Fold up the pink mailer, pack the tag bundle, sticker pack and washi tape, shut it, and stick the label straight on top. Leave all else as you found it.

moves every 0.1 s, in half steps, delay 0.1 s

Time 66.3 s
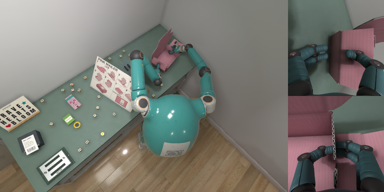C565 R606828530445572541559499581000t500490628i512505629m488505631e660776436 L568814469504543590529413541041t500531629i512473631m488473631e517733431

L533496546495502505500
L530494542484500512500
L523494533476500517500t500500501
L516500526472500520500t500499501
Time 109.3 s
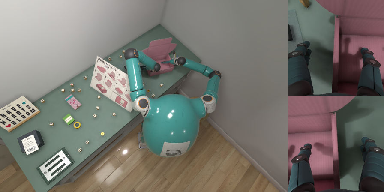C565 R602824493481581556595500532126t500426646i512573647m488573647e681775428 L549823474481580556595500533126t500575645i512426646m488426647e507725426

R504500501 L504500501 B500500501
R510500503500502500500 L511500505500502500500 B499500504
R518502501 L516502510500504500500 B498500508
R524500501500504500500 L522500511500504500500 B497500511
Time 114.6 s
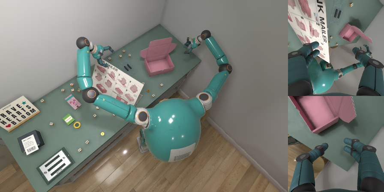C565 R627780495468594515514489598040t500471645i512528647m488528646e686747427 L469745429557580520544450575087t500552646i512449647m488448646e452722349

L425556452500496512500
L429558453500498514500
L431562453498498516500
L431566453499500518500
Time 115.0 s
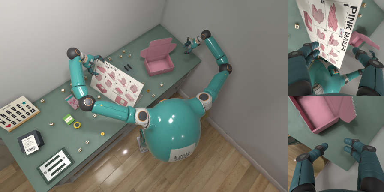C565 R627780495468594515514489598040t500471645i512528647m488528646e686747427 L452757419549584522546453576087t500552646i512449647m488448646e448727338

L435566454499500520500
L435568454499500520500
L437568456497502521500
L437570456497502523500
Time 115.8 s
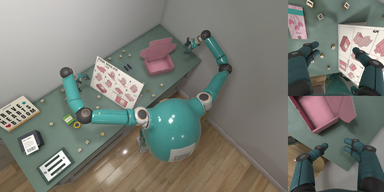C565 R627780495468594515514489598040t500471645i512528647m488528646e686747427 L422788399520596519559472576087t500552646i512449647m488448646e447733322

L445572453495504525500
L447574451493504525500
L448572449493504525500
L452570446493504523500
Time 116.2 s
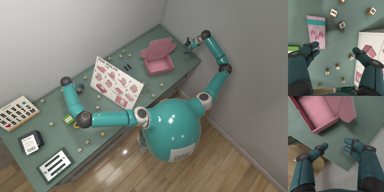C565 R627780495468594515514489598040t500471645i512528647m488528646e686747427 L409804388502599515565487575087t500552646i512449647m488448646e447734317

L465558452496504517500e501508482
L477542465497502510500e502508484
L487520482499500506500
hold
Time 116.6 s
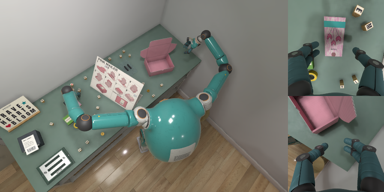C565 R627780495468594515514489598040t500471645i512528647m488528646e686747427 L401817378489599511568499573087t500552646i512449647m488448646e448735313

L500502498
hold
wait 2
R500498500 L500498500
R500496500
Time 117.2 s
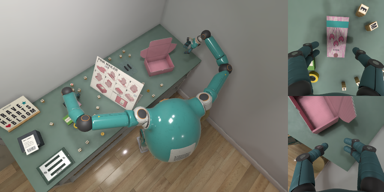C565 R627780495468594515514489598040t500471645i512528647m488528646e686747427 L400818377488599511568500574087t500552646i512449647m488448646e448735313

L500498500
hold
hold
L499514504
L497530508
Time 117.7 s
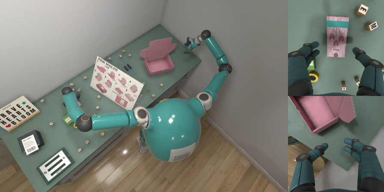C565 R627779495468594515514489598040t500471645i512528647m488528646e686747427 L400817377488599511568500574087t500552646i512449647m488448646e448735312

L499536506
L501534504
L500532500
L500528500500502500500
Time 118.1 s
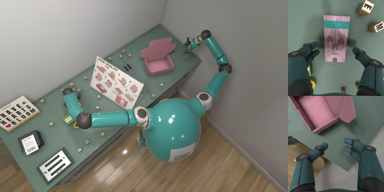C565 R627779495468594515514489598040t500471645i512528647m488528646e686747427 L400825378488599511568500573087t500552646i512449647m488448646e447736317

L498516500
hold
hold
Lt500494500i500503500m500505501
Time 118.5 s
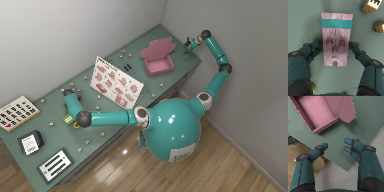C565 R627779495468594515514489598040t500471645i512528647m488528646e686747427 L400828378489599511568500573087t500552646i512449647m488448646e446736319

Lt500493500i500504500m500506501
Li500504500m500506500
L502502500t500498500i500504500m500505500
Li500504500m500505500
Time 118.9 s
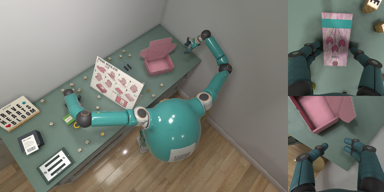C565 R627779495468594515514489598040t500471645i512528647m488528646e686747427 L400828378488599511568500573077t500546646i512453647m488453647e446736319

Li500505500m500505500
Lt500498500i500505500m500505500
Lt500497500i500505500m500505500
Lt500497500i500505500m500505500
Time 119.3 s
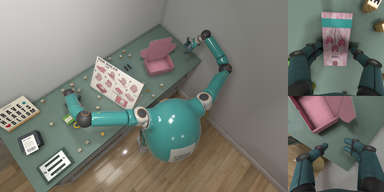C565 R627779495468594515514489598040t500471645i512528647m488528646e686747427 L400828378488599511568500573072t500545646i512458647m488456646e446736319

Lt500496500i500505500m500505500
Lt500495500i500505500m500505500
Lt500495500i500505500m500505501
Lt500501500i500500499m500505501
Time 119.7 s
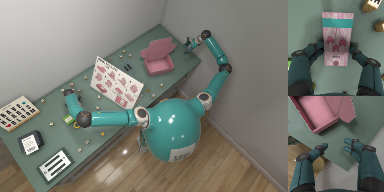C565 R627779495468594515514489598040t500471645i512528647m488528646e686747427 L400828378488599511568500573064t500541646i512462647m488459646e446736319

Lt500501500
Lm500505500
hold
Lm500505500
Lm500505500
hold
Lm500505500
Lm500505500
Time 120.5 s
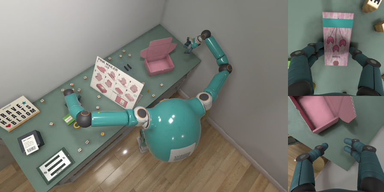C565 R627779495468594515514489598040t500471645i512528647m488528646e686747427 L400828378488599510568500573063t500542646i512462646m488462647e446736319

hold
Lt500498500i500501501m500501500
Lt500493499i500505500m500505499
Lt500489499i500508500m500508499
Lt500488499i500509499m500509499
Lt500488499i500509499m500510499
Li500510499m500511499
Lt500489498
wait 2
L500482500
L500462502
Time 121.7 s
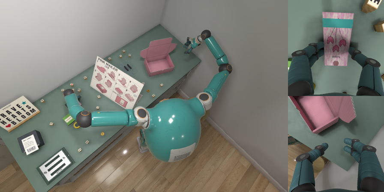C565 R627779495468594515514489598040t500471645i512528647m488528646e686747427 L400828378488599510569500573059t500540645i512463647m488464646e446736319

L500446502502500500500
L502438502506502497500
L512428512517506494500
L523420523529510488500
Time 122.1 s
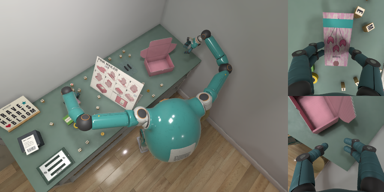C565 R627779495468594515514489598040t500471645i512528647m488528646e686747427 L401816379490598514569496572059t500540645i512464647m488464647e448735314

L532416530532512485500e512508456
Re502494498 L539416535532512483500
L546418542530512482500
L548418544529510480500
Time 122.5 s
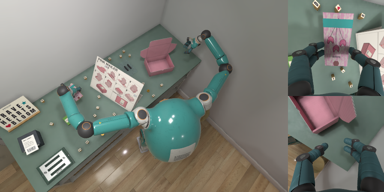C565 R627779495468594515514489598040t500471645i512528647m488528646e686747427 L409797386503593538573472562059t500540645i512464647m488464647e450736304

L551422545528510480500
L555422547525510478500
L557424547523512477500e495508509
L559428546519512477500
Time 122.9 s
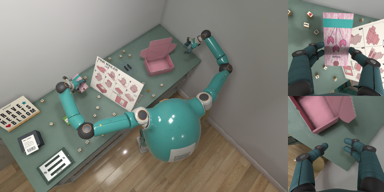C565 R627779495468594515514489598040t500471645i512528647m488528646e686746427 L421779397521581554572449548059t500540645i512464647m488464647e451736303

L561430548517512477500
L565432547515512476500
L567434547513512476500
L569436549511512476500
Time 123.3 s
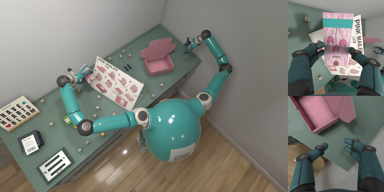C565 R627779495468594515514489598040t500471645i512528647m488528646e686746427 L435763407540569561565432534059t500540645i512464647m488464647e449736307

L573440548509514475500
L577442548505514475500
L579446548503514475500
L581452545499516476500
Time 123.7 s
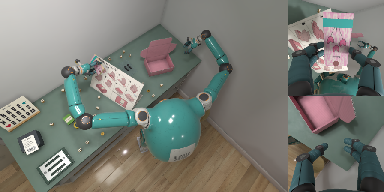C565 R627779495468594515514489598040t500471645i512528647m488528646e686746427 L453750418557557559554420525059t500540645i512464647m488464647e448733315

L583460545497516478500
L587466546495516480500
L593472546492516483500e504478560
L595480543488518484500e507478564
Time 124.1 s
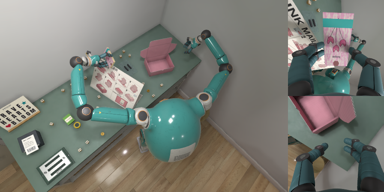C565 R627779495468594515514489598040t500471645i512528647m488528646e686746427 L472741428573548549543413521059t500540645i512464647m488464647e447730327

L599488541488518488500e509480565
L597500541487516492500e513480567
L601508541483516494500e518482570
L598514539484514498500e522482572
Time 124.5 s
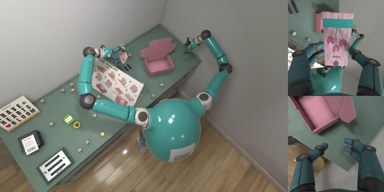C565 R627779495468594515514489598040t500471645i512528647m488528646e686746427 L495739437582546533539412525059t500540645i512464647m488464647e450725341

L598524537484514504500e526482573
L597530533485514508500e532480572
L595538533486512512500
L593546533486510516500
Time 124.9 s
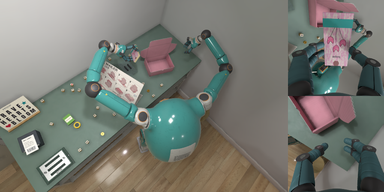C565 R627779495468594515514489598040t500471645i512528647m488528646e686746427 L517745444583553518546417532059t500540645i512464647m488464647e456720358

L589550530489508520500
L589554530489508524500
L587558530492506527500e566478570
L585562529492504531500e574476565
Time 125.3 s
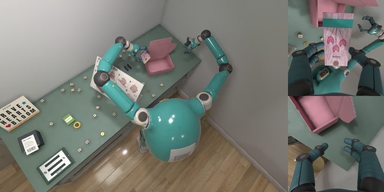C565 R627779495468594515514489598040t500471645i512528647m488528646e686746427 L536757451574567507561429536059t500540645i512464647m488464647e466718374

L583562529494504533500e581480563
L579564529499504535500e589482560
L573566530501502536500e595486556
L571566529501502536500e602492550
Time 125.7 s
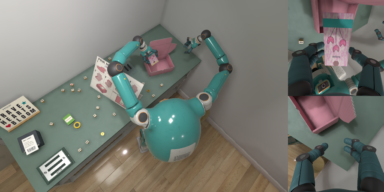C565 R627779495468594515514489598040t500471645i512528647m488528646e686746427 L554772458554584502578448535059t500540645i512464647m488464647e484713389

L566564527503500536500
L560564528505500538500
L557558530509500537500
L552560529509500535500
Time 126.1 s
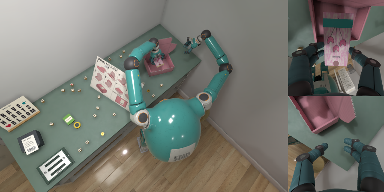C565 R627779495468594515514489598040t500471645i512528647m488528646e686746427 L568787464529596504590472534059t500540645i512464647m488464647e508713400

L547554530511500535500
L541554533511498535500
L531544536510498529500
L523536531509500523500
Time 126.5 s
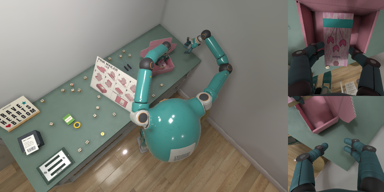C565 R627779495468594515514489598040t500471645i512528647m488528646e686746427 L577799471503599511594493533059t500540645i512464647m488464647e532720405

L513520518506500513500
hold
hold
hold
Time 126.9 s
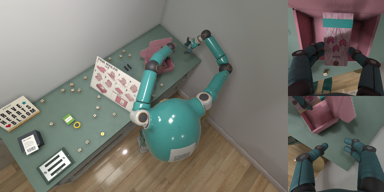C565 R627779495468594515514489598040t500471645i512528647m488528646e686746427 L579803475495599514594500533059t500540645i512464647m488464647e542727406

L496516503
L495532507
L495546507
L497554505
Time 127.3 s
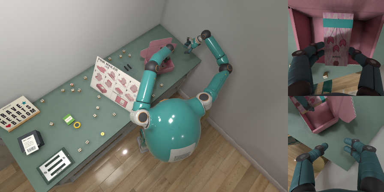C565 R627779495468594515514489598040t500471645i512528647m488528646e686746427 L578808476495599514594500533059t500540645i512464647m488464647e542729407

L498562500
L500562500
L500554502
L498544502
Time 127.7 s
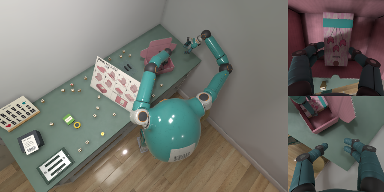C565 R627779495468594515514489598040t500471645i512528647m488528646e686746427 L578821476495599514594500533059t500540645i512464647m488464647e542737408

L499530504
L499520506t500491499i500507499m500507499
L499510504t500497500i500502500m500502500
Lt500501500i500499500m500499500
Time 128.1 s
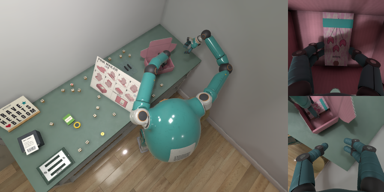C565 R627779495468594515514489598040t500471645i512528647m488528646e686746427 L578827477495599514594500533060t500541645i512464647m488464646e543743409

Lt500502500i500498500m500498500
Lt500503500i500497500m500497500
Lt500504500i500496500m500495500
Lt500507500i500491500m500489500
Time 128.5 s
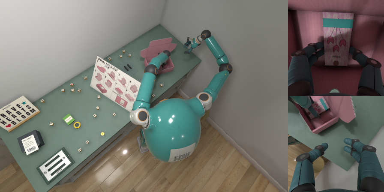C565 R627779495468594515514489598040t500471645i512528647m488528646e686746427 L578827477495599514594500533065t500544645i512461647m488462647e543744409

Lt500504500m500488500
Lm500489500
Lm500493500
Lm500498500
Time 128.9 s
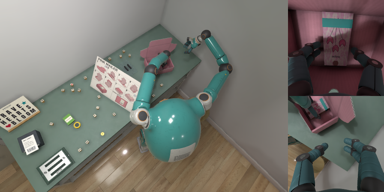C565 R627779495468594515514489598040t500471645i512528647m488528646e686746427 L578827477495599514594500533080t500548645i512453647m488450647e543743409

L500500502m500503500
L502500502m500504500
hold
hold
hold
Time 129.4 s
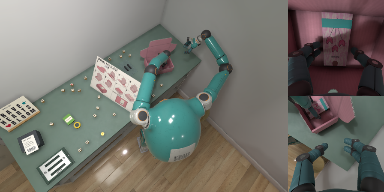C565 R627779495468594515514489598040t500471645i512528647m488528646e686746427 L578827477495599515594500533079t500548645i512453647m488452647e543744409

L502476500
L502448498
L501426496
L499416494502500498500
